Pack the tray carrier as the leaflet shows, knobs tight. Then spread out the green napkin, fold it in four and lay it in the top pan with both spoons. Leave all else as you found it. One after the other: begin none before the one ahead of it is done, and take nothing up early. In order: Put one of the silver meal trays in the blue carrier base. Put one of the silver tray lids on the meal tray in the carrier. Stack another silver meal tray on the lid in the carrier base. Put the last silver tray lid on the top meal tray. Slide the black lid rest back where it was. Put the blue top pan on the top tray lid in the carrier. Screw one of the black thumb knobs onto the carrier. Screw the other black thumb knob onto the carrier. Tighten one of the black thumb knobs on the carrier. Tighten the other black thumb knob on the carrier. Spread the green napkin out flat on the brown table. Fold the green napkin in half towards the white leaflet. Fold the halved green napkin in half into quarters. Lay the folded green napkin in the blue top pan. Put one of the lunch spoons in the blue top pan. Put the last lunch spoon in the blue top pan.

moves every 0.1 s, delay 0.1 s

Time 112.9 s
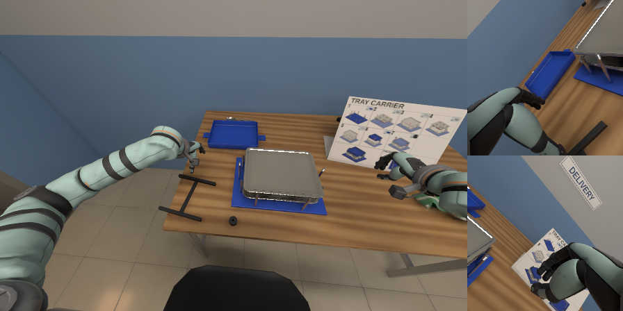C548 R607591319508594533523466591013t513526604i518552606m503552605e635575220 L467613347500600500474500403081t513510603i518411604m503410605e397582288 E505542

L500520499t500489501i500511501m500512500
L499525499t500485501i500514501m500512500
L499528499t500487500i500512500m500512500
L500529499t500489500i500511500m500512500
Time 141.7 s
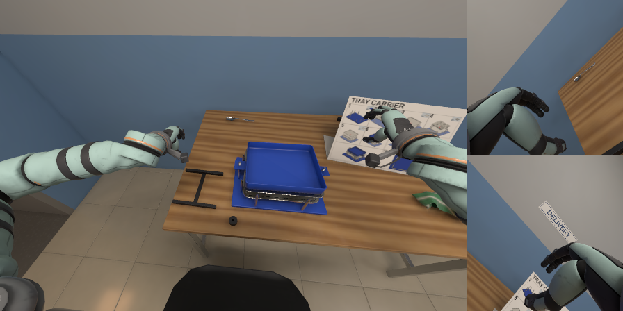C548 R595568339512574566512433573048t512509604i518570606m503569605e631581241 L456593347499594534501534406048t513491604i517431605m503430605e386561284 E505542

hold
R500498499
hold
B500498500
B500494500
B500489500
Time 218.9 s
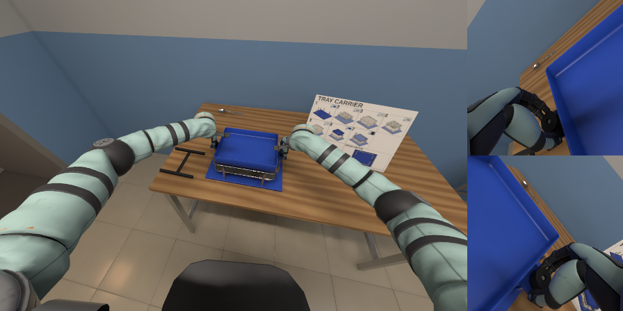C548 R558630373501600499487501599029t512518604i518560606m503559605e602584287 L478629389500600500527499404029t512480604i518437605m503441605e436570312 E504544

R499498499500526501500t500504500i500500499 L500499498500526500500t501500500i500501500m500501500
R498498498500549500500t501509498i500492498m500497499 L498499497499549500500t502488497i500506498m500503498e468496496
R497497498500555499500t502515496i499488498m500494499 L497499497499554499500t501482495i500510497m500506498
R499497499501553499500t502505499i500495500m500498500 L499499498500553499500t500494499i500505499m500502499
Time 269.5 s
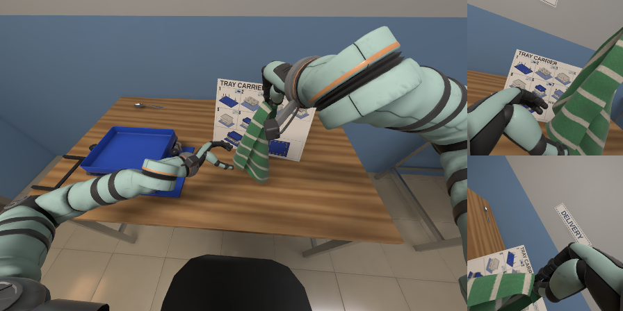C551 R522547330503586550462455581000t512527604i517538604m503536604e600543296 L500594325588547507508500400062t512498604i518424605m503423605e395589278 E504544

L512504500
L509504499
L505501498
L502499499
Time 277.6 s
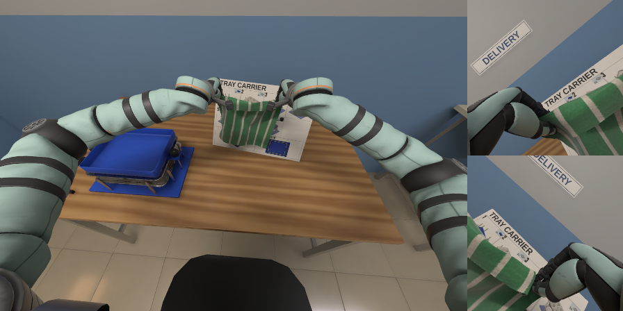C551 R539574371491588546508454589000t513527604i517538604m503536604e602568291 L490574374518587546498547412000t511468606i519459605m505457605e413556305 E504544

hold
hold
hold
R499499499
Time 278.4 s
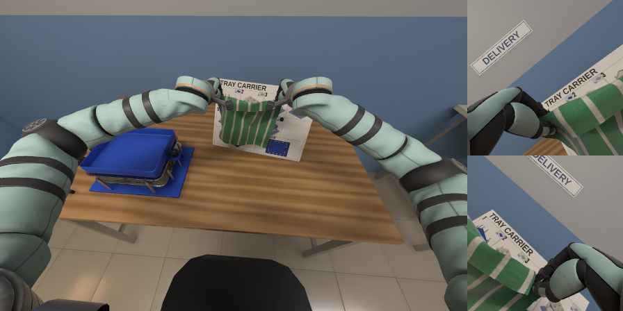C551 R539574371490588546508455589000t513527604i517538604m503536604e602568291 L490574374518587546498547412000t511468606i519459605m505457605e413556305 E504544

hold
hold
hold
hold
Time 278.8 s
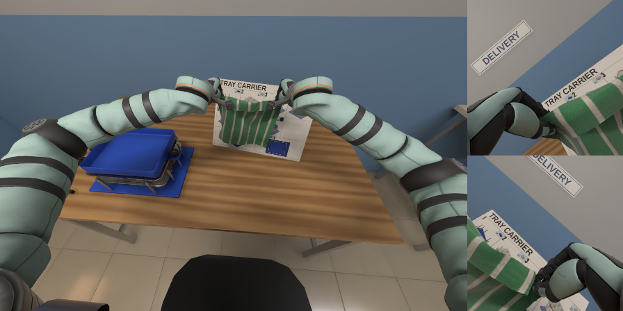C551 R539574371490588546508455589000t513527604i517538604m503536604e602568291 L490574374518587546498547412000t511468606i519459605m505457605e413556305 E504544

hold
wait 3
L500499499500498500500
L500499499500496500500
R501499499 L500498498500492500500
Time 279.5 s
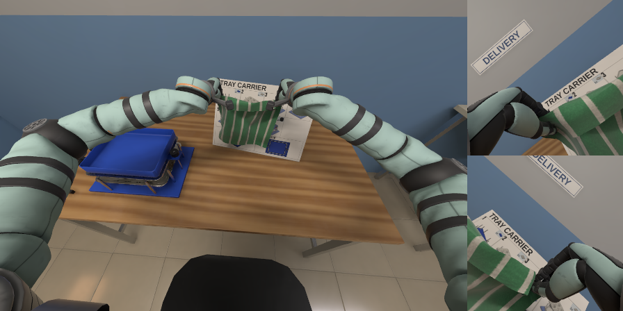C551 R539574371490588546508455589000t513527604i517538604m503536604e602568291 L490574374517587546499547412000t511468606i519459605m505457605e413556305 E504544

R502499498 L499498498500488500500
R502498498 L499499499500485500500e518502507
L500499499500484500500
R501498499 L500498499500483501500
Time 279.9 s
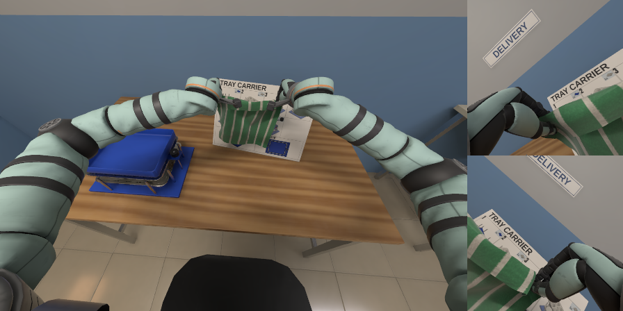C551 R540574371490588546508455589000t513527604i517538604m503536604e603568291 L489574374508587548517547413000t511468606i519459605m505458605e421558308 E504544

R502498499 L500498499500483501500
R503499498 L499499499500483500500
L499499499501483500500
R501498498 L499499499501483501500
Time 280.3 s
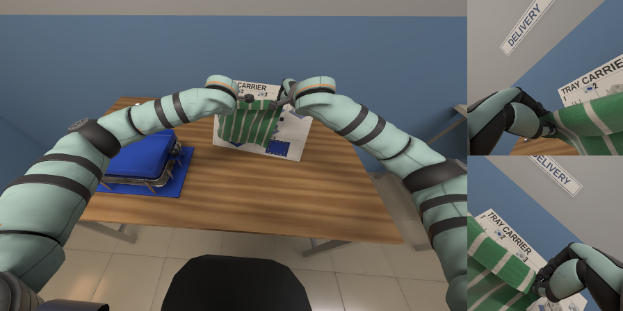C551 R541574370490588546508455589000t513527604i517538604m503536604e603568290 L489574374495587549539547420000t511468606i519459605m505458605e431562310 E504544

R501498498 L499499499500484501500e526506502
R501498499 L499499499500485500500
R501498499 L499498499500487500500
L499499498500490500500
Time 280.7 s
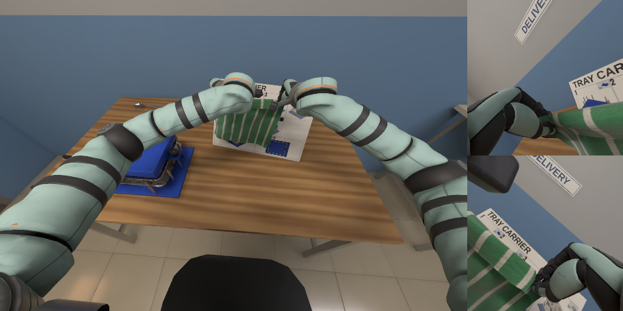C551 R541574370490588546508455589000t513527604i517538604m503536604e604568290 L488575375485587547554547430000t511468606i519459605m505458605e440564311 E504544

L499499498501494500500
hold
hold
hold
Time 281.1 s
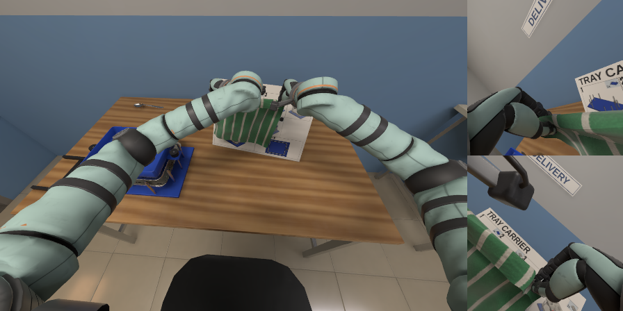C551 R541574370490588546508455589000t513527604i517538604m503536604e604568290 L488575375480587545561547436000t511468606i519459605m505458605e445567310 E504544

hold
hold
L498498498
hold
hold
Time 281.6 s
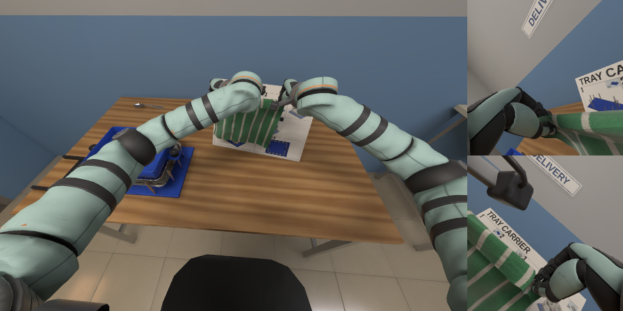C551 R541574370490588546508455589000t513527604i517538604m503536604e604568290 L487575375480587545561547436000t511468606i519459605m505458605e444567310 E504544

hold
hold
hold
hold
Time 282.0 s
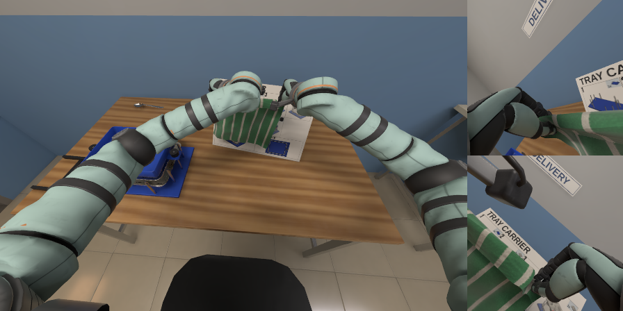C551 R541574370490588546508455589000t513527604i517538604m503536604e604568290 L487575375480587545561547436000t511468606i519459605m505458605e444567310 E504544

hold
hold
R499503495498500500500 L499502494498501500500
R499509490496500499500 L498508490496502499500
R498516484492500499500e502501498 L498515484493504497500e492512496
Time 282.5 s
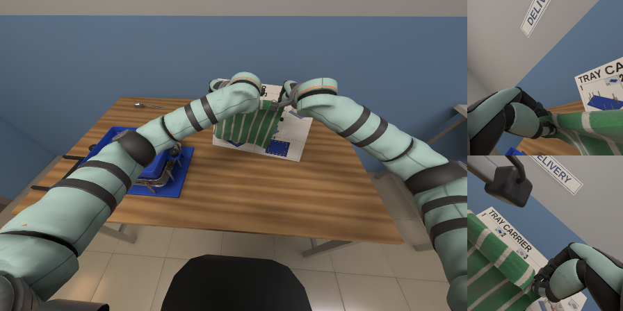C551 R541576368490590543508457590000t513527604i517538604m503536604e604569289 L487577373481588543560545434000t511468606i519459605m505458605e443569309 E504544

R497523478489500499500 L498522478490506496500e489517494
R496526475488500498500 L497525475488506496500e488521492
R496527475487499498500t502519493 L497527474488507496500
R497527476486499498500 L498527474488507495500
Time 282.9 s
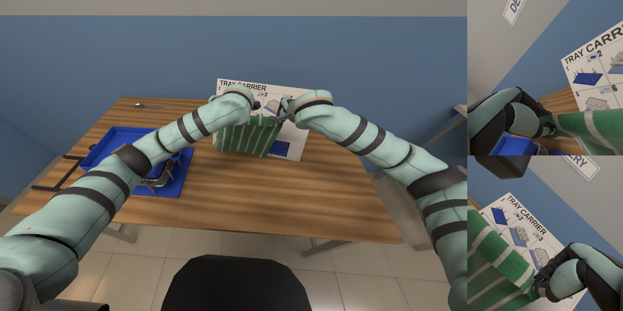C551 R540588358492596527507474596000t513527604i517538604m503536604e605571288 L487588362491595529555530422000t511468605i519459605m505458605e438579306 E504544

R497528476487500498500 L498527474487507495500
R496528475487500498500 L497527475487507496500
R496527475487500498500 L497527475488507496500e486513490
R497527475487500499500 L498527474488507496500
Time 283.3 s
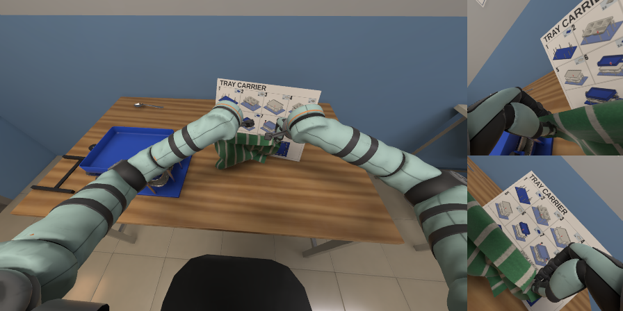C551 R539602347495600508506493600000t513527604i517538604m503536604e605574287 L486601351500599512548510413000t511468605i519459605m505458605e432587301 E504544

R497527475487500499500 L498527474487507496500
R498525475488500499500 L497525475488508497500
R498523475488500499500 L498523475488508497500
R498522475489500500500 L498522475488508497500
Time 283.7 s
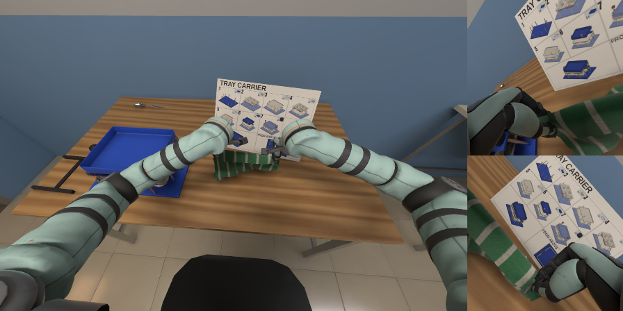C551 R539614336497599489506511599000t513527604i517538604m503536604e606578285 L486613340505600493537491407000t511468605i519460605m505458605e427593295 E504544

R498522475489499500500 L497521475489509498500
R498522475489500500500 L497521475489509498500
R498521475489500500500 L498521475488509498500
R498521474489500500500 L498521475488509498500
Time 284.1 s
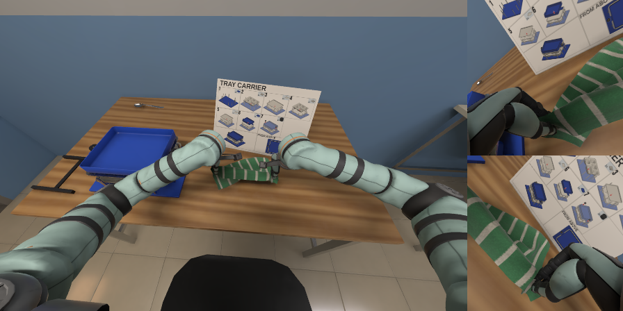C551 R538624324497596473506527596000t513527604i517538604m503536604e606581282 L485624328506597475523474406000t511468605i519460605m505458605e422599289 E504544

R498520474490500500500 L498520475489509498500
R498517475491500500500 L498518475491509499500
R498514476493500500500 L497515475492509499500e496511485
R498511476494500500500 L498511476494508499500
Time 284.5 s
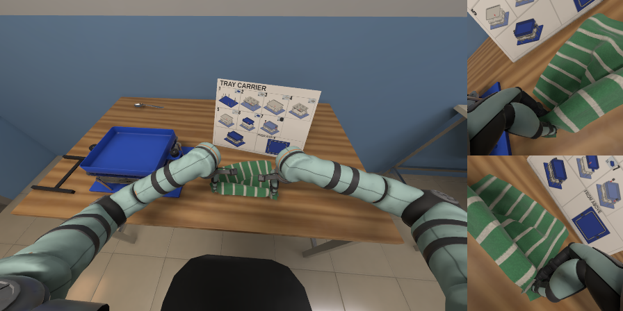C551 R537632313497592460506540591000t513528604i517538604m503536604e607585280 L484632317504592460510460409000t510467605i519460605m505458605e419604283 E504544

R499508477495500500500 L498508477495508500500
R499506477496500500500 L498506478496508500500
R499505478 L498505478497508500500
R500504482 L498504481499506500500
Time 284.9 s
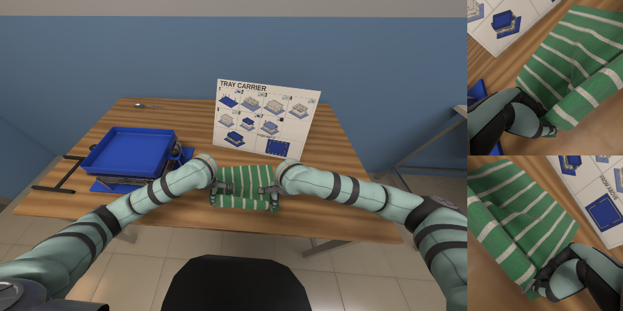C551 R537636303497589455506545589000t513528604i517538604m503536604e608587277 L483636307499589455498455411000t510467605i519460605m505457605e417606278 E504544

R500503488502500500500 L498504486502504500500e498508487
R500503494507499499500 L499504492507503499500
R501504498512500499500 L499505497512501499500
R501505499516500499500 L498505499515500499500
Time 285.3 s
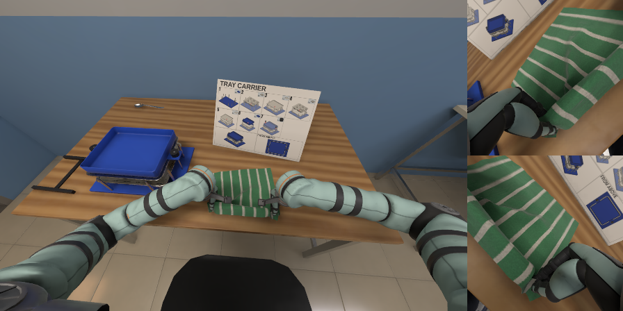C551 R537638301498593464506536593000t513528604i517538604m503536604e609589274 L483639304498593464494464407000t510467605i519460605m505457605e415610271 E504544

R502506499517500499500 L498505500517500499500
R502506500517500499500 L498506500517500499500
R501505500515500499500 L498505500515500499500
R500503499511500499500 L499503500511500499500
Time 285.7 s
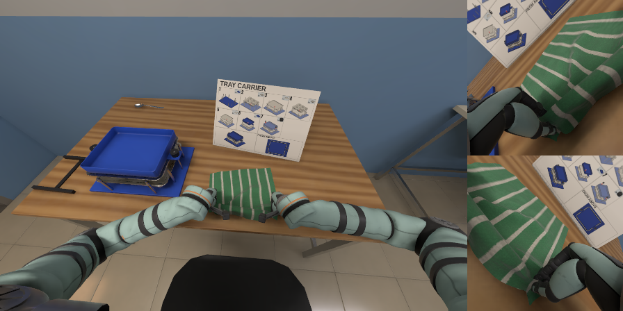C551 R538642302499599488506512599000t513527604i517538604m503536604e610595268 L482641305499599488493488401000t510468605i519460605m505457605e411612265 E504544

R500502499507500499500m501496497 L499503500507500499500t505477490
R500501500504500500500t501512496i500496498m500504500 L499502500504500500500t504486494i498505497m499500498
R501501500t501498499i501513502m500514501 L499502500t503504498i500489501m499488500
Rt500488501i500523502m499524502 L499502500501499500500t503516499i500482501m499484500
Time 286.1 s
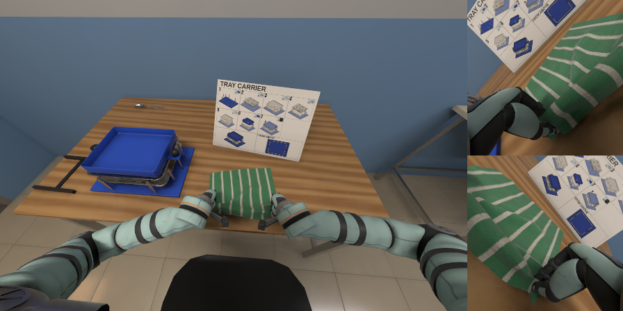C551 R538642302499600495506505600000t513529603i518541605m503540604e611596266 L482642306500600495493495400000t510467604i519458605m504454604e410611265 E504544

R500500499501500499500t500485501i500522501m500523501 L499501499t503519500i499480501m500486501
R500500498i499524499m501519500 L499500498501500500500t502519500i498477500m500485501
R501501498501500500500t500495500i499519499m501513500 L499501498501500500500t500508500i498480499m500488501
R501501498501500500500i499514498m501509500 L498501499501500500500t500502500i499484498m500490500
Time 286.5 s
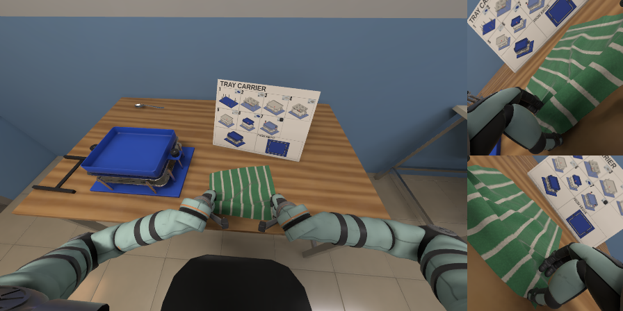C551 R538642302500600497506503600037t513515604i517565604m504564604e611596265 L482642305500600497494497400037t513487604i517436605m504438605e409612264 E504544

L498501499501500500500t500499501
R501500498501500500500i500500501 L499501499501500500500t500498500i501501501m500494501
Ri501494502 L499500498i501507502m500496501
Ri501492502m500501501 L499500498501500500500i501508502
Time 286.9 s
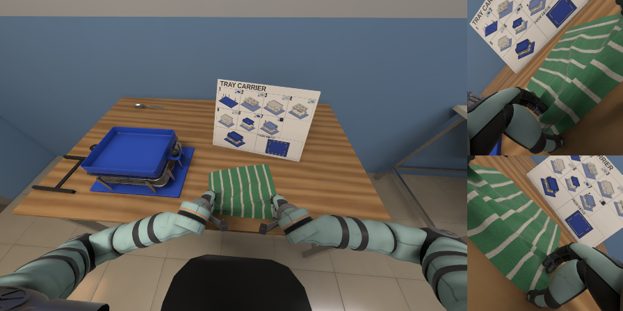C551 R539642301500600499506501600041t513515604i517570605m504568604e611597264 L482642305500600499493499400041t513485604i517431605m504433604e409611263 E504544

R501499498500500500500m500500501 L499499499m499499501
R501494498t500506499i500497500 L498494499i500505500
R502488498500500499500t501514497i500494499m500496499 L497488499i500504500m500502501
R503482500t501521495i500490498m500493499 L497483500i500502500m500504500
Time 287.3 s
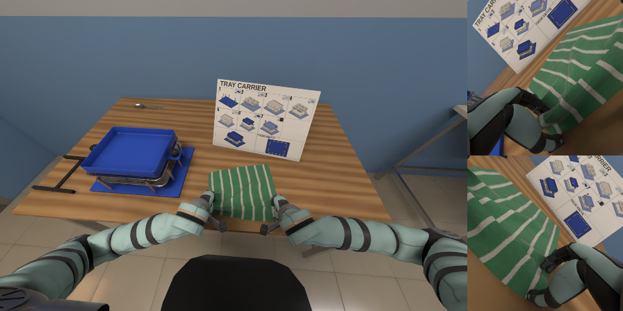C551 R539640300500600500506500600033t513520604i518564605m504567605e612596264 L481640304500600500493500400038t513485604i518437605m503432606e408611262 E504544

R504479503500500500500t501516496m500493499 L497479504i500499500e502499507
R507478513t499488502i500503501m499499501 L495477514i500499500m500503500e502495514
R510477524 L494477525e501491519
R512475534 L493475535e500486524
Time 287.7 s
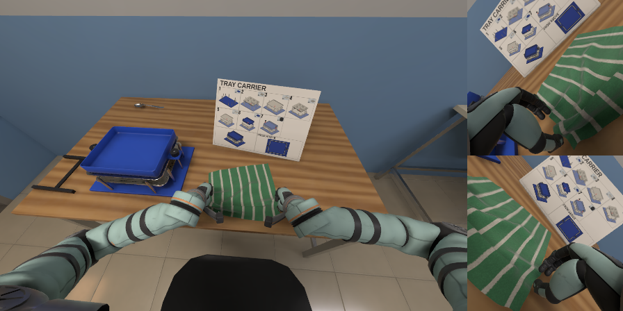C551 R542630307500600500506500600028t513522603i518561605m503563605e614590268 L479630311500600500493500400036t513485604i518436605m503436606e408609267 E504544

R513474539m500501500 L492473540e500483527
R513474538 L492474539e500482525
R512476533 L492477535e500483522
R508482523 L495483524
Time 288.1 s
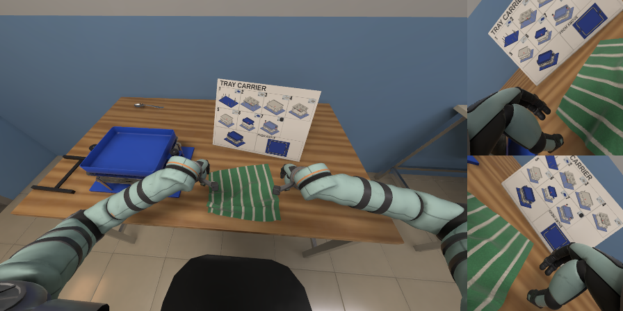C551 R548620323500600500506500600036t512515604i518563605m503564605e617579273 L475620327500600499493499400036t513485604i518436605m503436606e408602278 E504544

R505489513 L497489514
R503494506 L498494506
L499497501
hold
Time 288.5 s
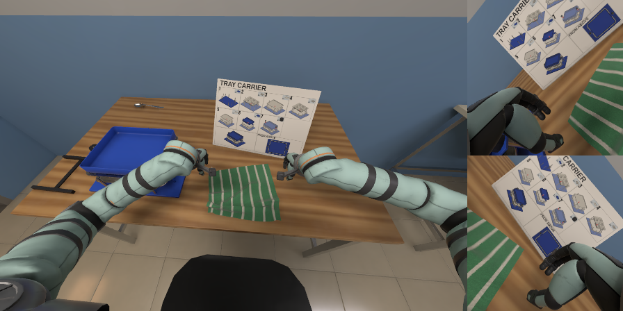C551 R549617327500600500506500600036t512515604i518563605m503564605e617577274 L474617332500600500493500400036t513485604i518436605m503436606e408600280 E504544

hold
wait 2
R499500499 L501499499
hold
L500499499
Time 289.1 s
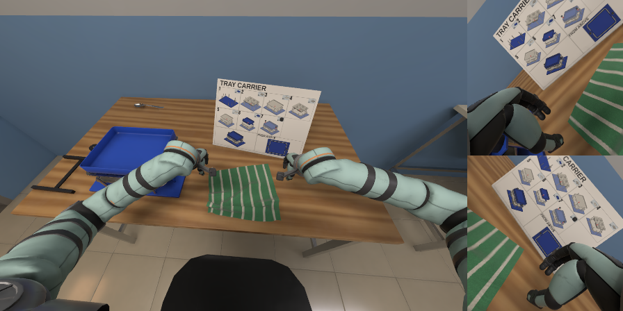C551 R549617327500600500506500600036t512515604i518563605m503564605e617578274 L474617332500600500493500400036t513485604i518436605m503436606e409600280 E504544

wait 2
Le499497502
Le490482510
L501498499e483466519
Le483458521
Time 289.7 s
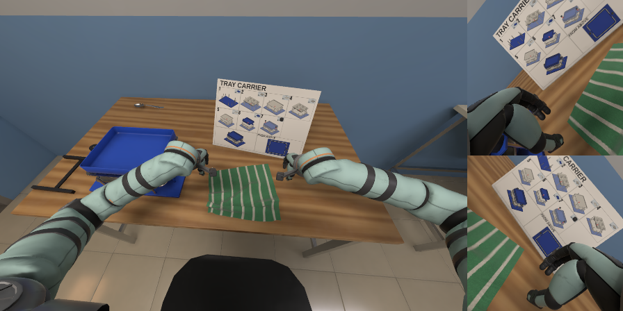C551 R549617327500600500506500600036t512515604i518563605m503564605e617578274 L475618332500600500493500400036t513485604i518436605m503436606e404592284 E504544

Le485457520
Le489457519
L499499499e494467513
Le498484506
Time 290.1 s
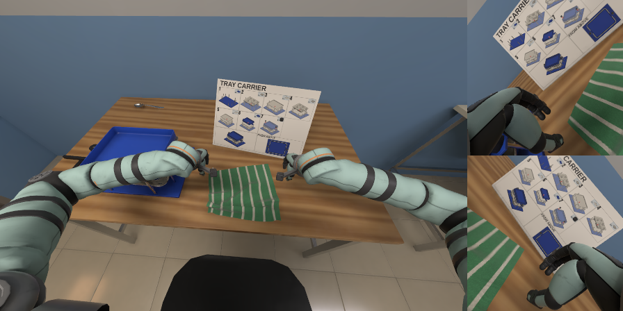C551 R549617327500600500506500600036t512515604i518563605m503564605e617577274 L475617332500600500494500400036t513485604i518436605m503436606e400575292 E504544

hold
L500498499
R500498499
Rt500498500i500502500m500501500 Lt500502501i500498500m500498500
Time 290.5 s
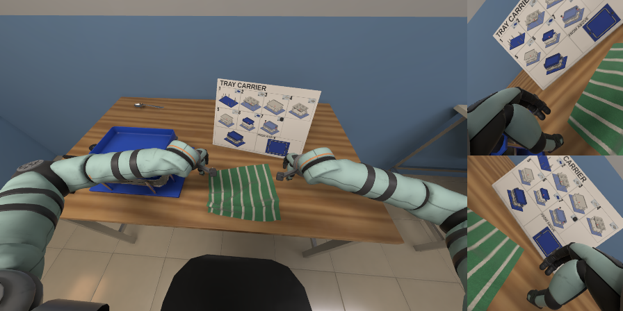C551 R549617327500600500506500600036t512515604i518563605m503564605e617577274 L474617332500600500494500400036t513485604i518436605m503436606e399574292 E504544

R498499498500498500500t500493500i500507500m500507500 L500499499500501500500t500507501i500493500m500493500
R494499496500496500500i500507500 L501500500500503500500t500507500
R488501493500492500500 L502501501500507500500
R483502491500487500500 L504502501500511500500
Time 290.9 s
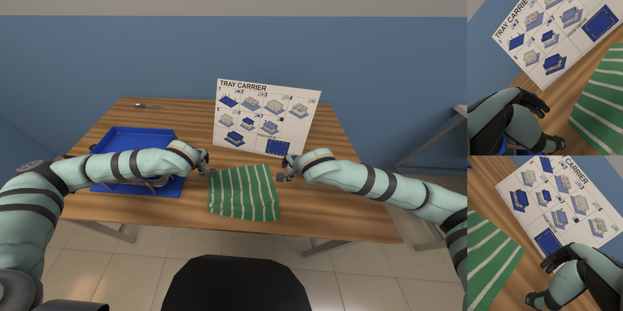C551 R548618326500600500503500600046t512510604i518569606m503569605e617578274 L475618332500600500491500400046t513490605i518431606m503431606e399574292 E504544

R480503489500484500500 L504502502501513500500
R478504488500483500500 L505503502501515500500
R477504488500482501500 L505504502500516500500
R477503488500481501500 L505504502500516499500
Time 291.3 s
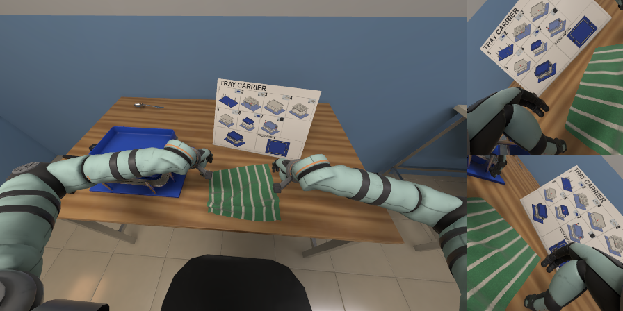C551 R538620321500600500477500597050t512508604i518570605m503571605e614581275 L477620333499600500469500405050t513492604i518430605m503430606e397574290 E504544

R477503488500482500500 L506504503500516499500
R477504487500482500500 L506503503500516500500
R477504488500482500500 L505503503500516500500
R477503488500482501500 L505504502500516500500
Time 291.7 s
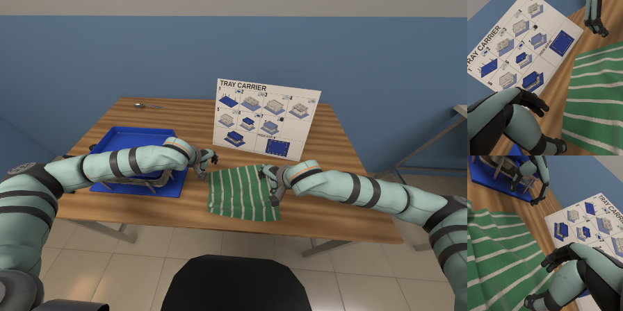C551 R528622316501600500451500587050t512508604i518570605m503571605e611583277 L479622335500600500447500415050t513492604i518430605m503430606e397573290 E504544

R477503487500482501500 L505504502500516500500
R477504488500482500500 L505504502500516499500
R477504488500482500500 L506504502500516499500
R477503488500482500500 L506503502501516500500
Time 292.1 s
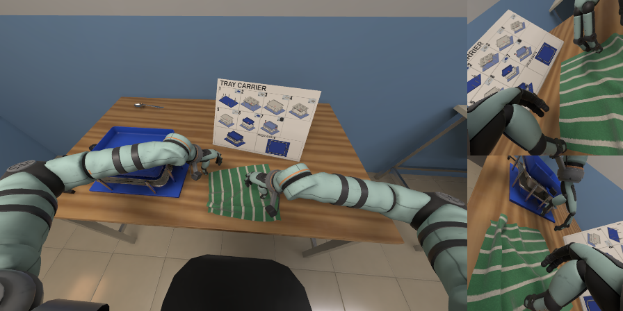C551 R518624311501600500429500570050t512508604i518570605m503571605e607584280 L482625336500600500428500431050t513492604i518430605m503430606e398572291 E504544

R478503488500482500500 L505503502501516500500
R478504487499482501500 L505504502500516500500
R477504487499482501500 L506504503500516500500
R477503488500482500500 L506504502500516500500
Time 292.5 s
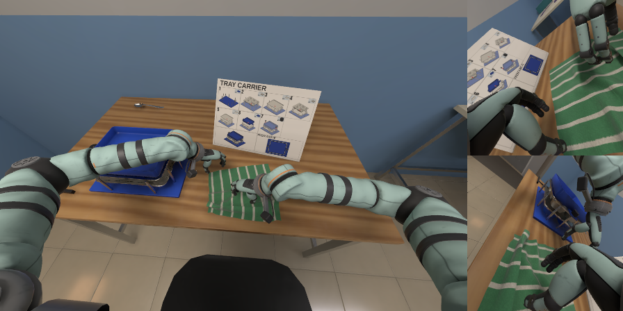C551 R508627306500600500412500548050t512508604i518570605m503571605e600585285 L484627338500600500413500451050t513492604i518430605m503430606e400571294 E504544

R477503488500482500500 L506504502500516500500
R477504488500482500500 L506503502500516500500
R478504488500482501500 L505507502500514500500
R480506489500484501500 L504512501500512500500
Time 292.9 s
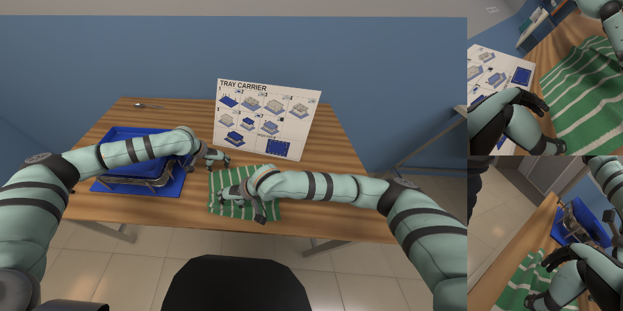C551 R498629301501600500402500521050t512508604i518570605m503571605e592585289 L487629339500600500404500473050t513492604i518430605m503430606e404573296 E504544

R486514493500489500500 L503518500501508500500
R493523496500494500500 L501522500
R498523498 L500520499
R500519500 L500515498
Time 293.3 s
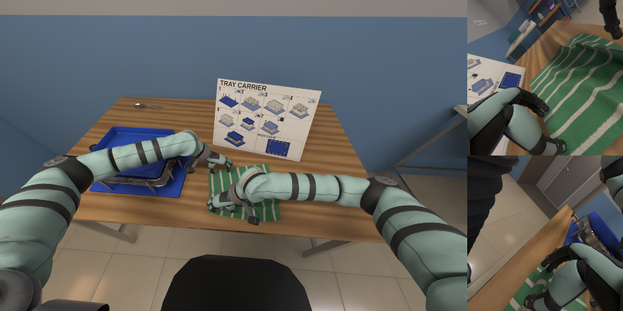C551 R492637298500600500400500507050t512508604i518570605m503571605e588589289 L487638340501600500402500482050t513492604i518430605m503430606e408578295 E504544

R501514500500500500500 L501509499
R501509500 L501507499
R501505499 L500504502500501501500m500499500
L501504505499502501500t500499500
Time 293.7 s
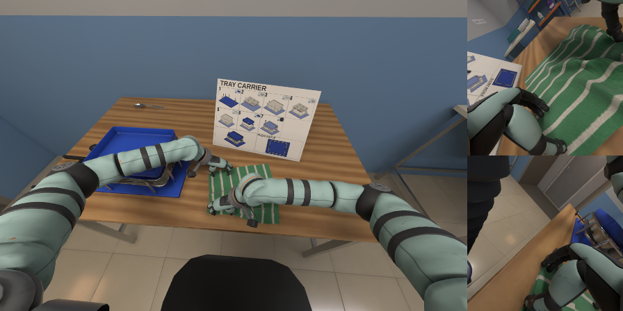C551 R492642299500600500400500506050t512508604i518570605m503570604e587591288 L488642341500600501402501482050t513493604i518430605m503431605e409580296 E504544

R501505498 L501504509499503500500
R501505497t502500501 L501504511500504500500m500498501
R501504496m501501502 L501504511500504501500t498498500m500498501
R501504495t504500501 L501504511500504501500
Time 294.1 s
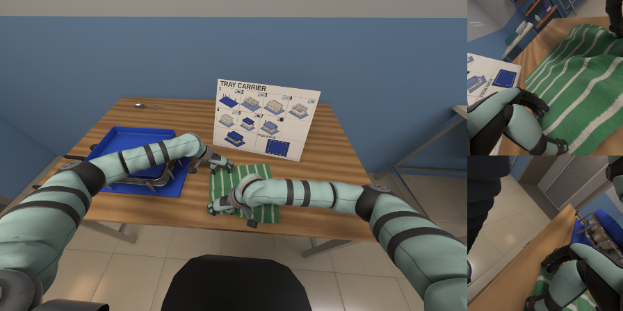C551 R492642299500600501400500507050t510508604i518570605m503570604e587591288 L488642345500600500401500487051t515493604i518430605m504430605e413581298 E504544

R501505494 L501504511500505500500t497498501m500497501
R501505494t505501501m501502502 L500504511500504500500
R501505494t506501500 L501504511500504501500t497498500
R501505495 L501505511501504501500t497499500
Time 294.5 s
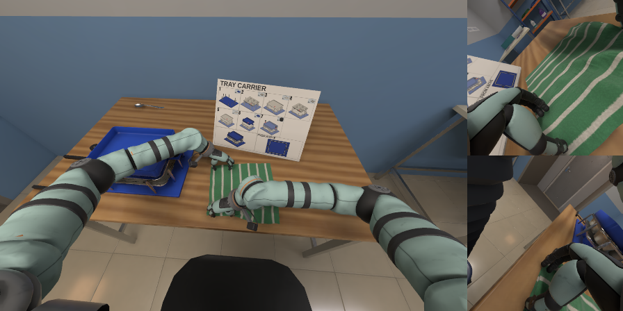C551 R492642297500600501400499507050t510507605i518570605m503570605e587592288 L489642349500600500400500494051t514493605i518429605m504429605e417581301 E504544

R501505495t503502500i500498500m501499501 L501505511500504500500t499494500i500504500m499502500
R501505495t501508500i500494500m501496500 L500505511500504500500t500487499i500508499m499504500
R501505495t501510500i500493500 L500505511500504500500t499485498i499510499m499505499
Rt502507500m501496500 L500505510500504500500t496488499i499507500m500505500
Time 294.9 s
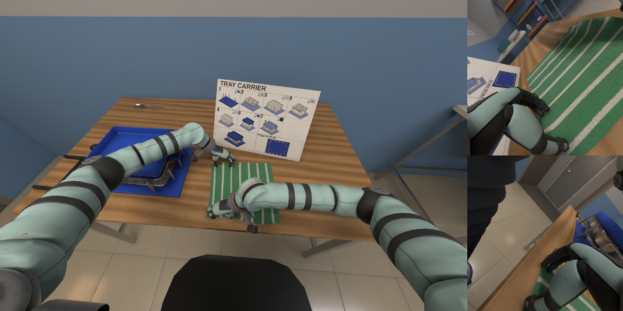C551 R492642296499600501400499507046t510509604i518567605m503569605e587593288 L489642354500600500400500500043t518489605i518434605m504432605e423581303 E504544

R500505497m501496501 L500504506t495493499m500504500
Lt495498500m500504500
Rt504503500 L499504502501500500500t496500500i499501500m500503500
Rt504502500m500498500 Lt497501500
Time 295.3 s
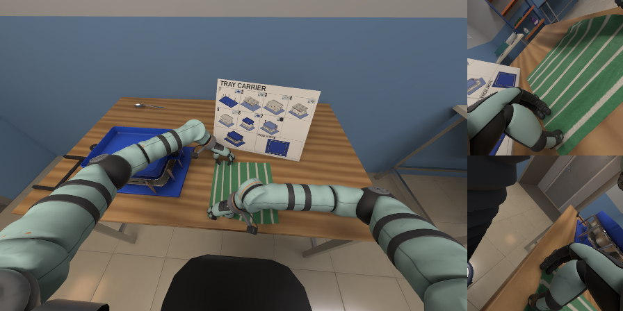C551 R491642295500600501400500507040t508512604i518564605m503565605e587593287 L490642356500600499400500503030t516480604i518439605m504437604e425581303 E504544

Rm500498500
R502500497t504501501m500499501 L498500502t496503501i499499501m500500501
R502494496t504499501i500502500m501501501 L498494503t496506501i499496501m500497501
R503488498500502500500t502497500i500504500m501504501 L499488501500497500500t498508501i500493501m500494501
